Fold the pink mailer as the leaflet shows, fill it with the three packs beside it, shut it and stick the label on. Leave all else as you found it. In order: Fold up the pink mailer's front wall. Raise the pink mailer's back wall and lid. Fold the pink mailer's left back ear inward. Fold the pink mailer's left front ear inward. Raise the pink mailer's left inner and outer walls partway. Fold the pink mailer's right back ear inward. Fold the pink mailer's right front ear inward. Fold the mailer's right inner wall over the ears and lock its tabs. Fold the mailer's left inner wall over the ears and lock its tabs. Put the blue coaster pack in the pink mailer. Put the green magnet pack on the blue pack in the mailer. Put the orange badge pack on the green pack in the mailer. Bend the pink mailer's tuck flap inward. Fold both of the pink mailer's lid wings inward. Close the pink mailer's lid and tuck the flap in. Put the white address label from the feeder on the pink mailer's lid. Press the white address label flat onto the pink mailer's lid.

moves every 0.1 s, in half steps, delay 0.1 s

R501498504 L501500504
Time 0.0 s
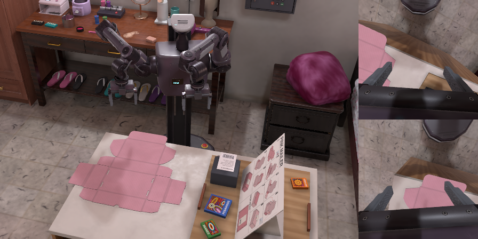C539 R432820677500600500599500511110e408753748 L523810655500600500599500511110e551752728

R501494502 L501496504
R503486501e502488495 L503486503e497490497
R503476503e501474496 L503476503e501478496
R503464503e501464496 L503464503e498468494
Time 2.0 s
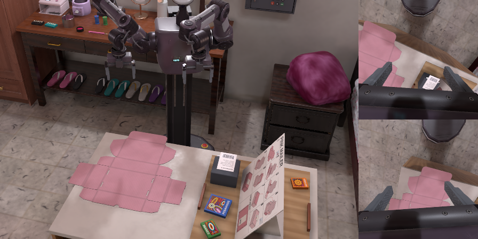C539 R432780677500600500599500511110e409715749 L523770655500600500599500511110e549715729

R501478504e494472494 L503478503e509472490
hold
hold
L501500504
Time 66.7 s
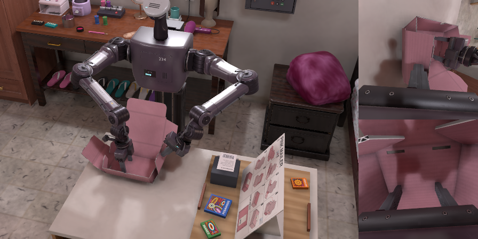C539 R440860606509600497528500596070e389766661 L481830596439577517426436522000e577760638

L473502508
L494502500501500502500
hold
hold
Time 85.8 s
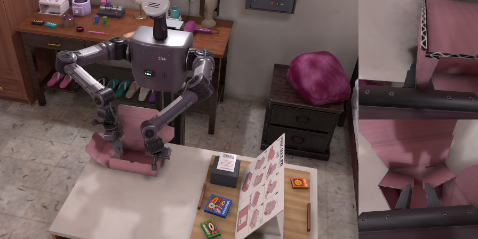C539 R430845620517598495525501597028e370758676 L481858618512586550403500523010e524757623

L507532519
hold
hold
R485480499506496500514 L507528519516502497500
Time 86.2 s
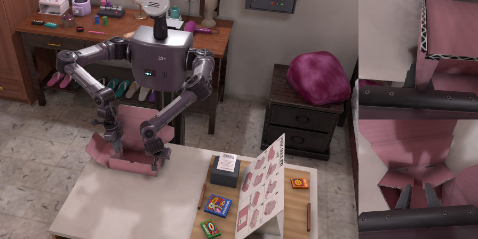C539 R430845620517598495525501597028e370759676 L481858618512585551403500523010e523758623

R465452498509488497500 L505522520514502497500
R440442504505462490500 L505518520512500498500
R422446519500438483500e474454545 L504512522510500499500
R410458528494424477500e475454549
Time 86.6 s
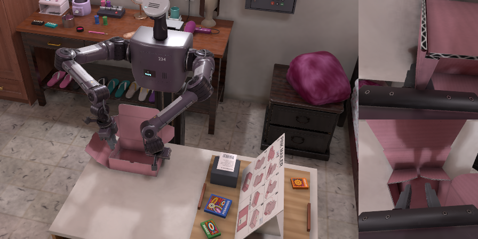C539 R422837620521598502511496599029e367755679 L481858618512586550403500523010e524757623

R408468533490416472500e478472544
R412484538485416471500e482490532
R418498538482418468500e490490520
R420508539480420469500
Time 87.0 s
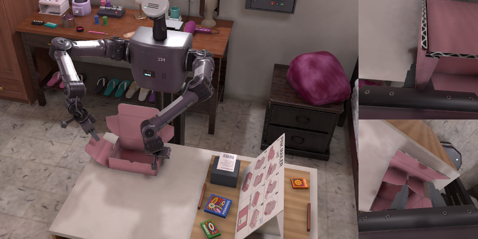C539 R402830627537592512452507588042e361748691 L481858619511586550403500522010e526757623

R425510540480424469500
R450524537484438474497
R478540533488456483497
R510558533493474492497
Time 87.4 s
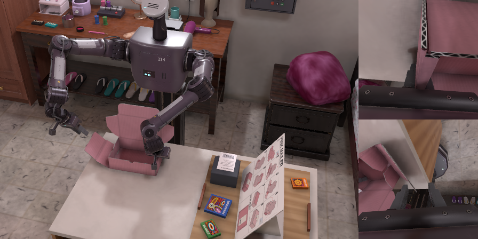C539 R386834635548585523419533548042e362746691 L481858619511586550403500522009e526757623

R534566528
R529544515
R512514504
hold
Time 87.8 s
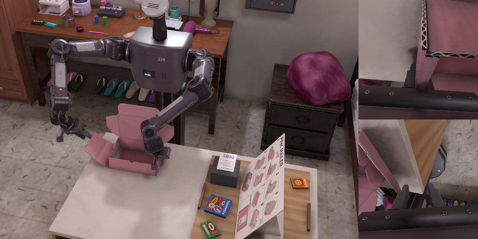C539 R390846641548583526415537537039e360752691 L481858619511586551403500522009e526757623

hold
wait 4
R504498501
hold
R504500501
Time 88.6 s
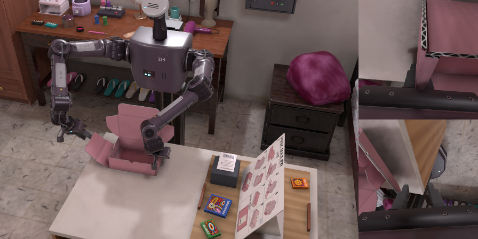C539 R390846640548584526415537537039e360752692 L481858619511586551403500522009e526757623

hold
hold
R515480499
R531462497499500498517
R556456495497504486500
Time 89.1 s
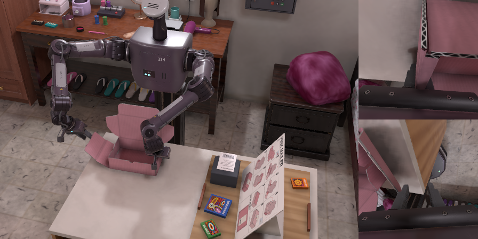C539 R391844640548584526415537537039e360751692 L481858619512586551403500522009e526757623

R576460492495510474521
R583474489494514470500
R586486486494514472500
R588498484496508482500e498528494
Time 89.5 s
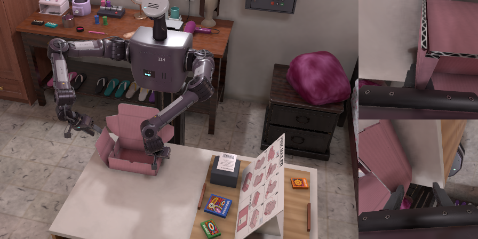C539 R406836638562576520425551541060e356755697 L481858619511585551403500522009e526757623

R587508482497504492500e510518475
R579520483500500500500
R564532483503496508494
R541534477507490519500
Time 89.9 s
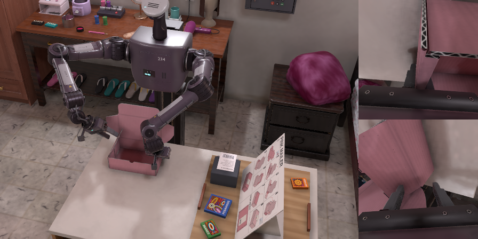C539 R424838634569571516430558543060e357759694 L481858619511585551403500522009e525757623

R523530470513486529492
R512526479517482536500
R504524494518480538500
R503528503516480539500
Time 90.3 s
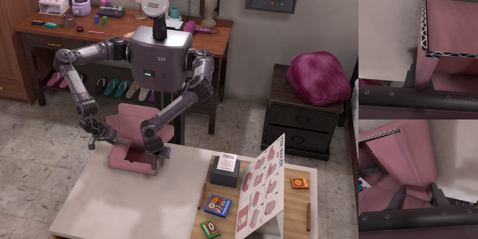C539 R430845629552580530417539539052e370756676 L481858619511585551403500522009e525757623

R501534508516480539500
R501536508517480534500
R499534509515482529480
R490522514510488517500
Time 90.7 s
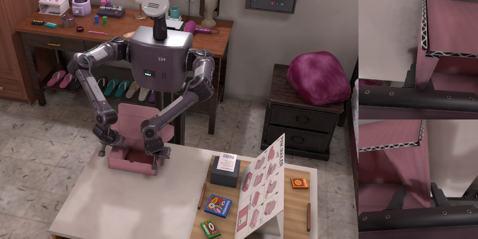C539 R431852630523585547405510528052e392753661 L481858619511585551403500522009e526757623

R481508519507494508460
R478500516
R483498510501500502460
R489498504500500500462
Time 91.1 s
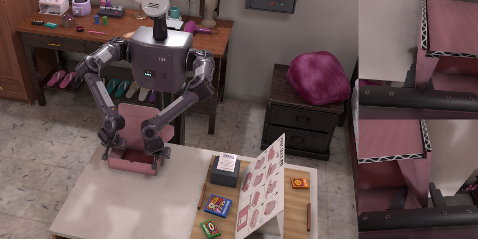C539 R428855632513584553403500523038e399754658 L481858619511585551403500523009e526757623

R491500503
R494504506
R497504510
R500504511
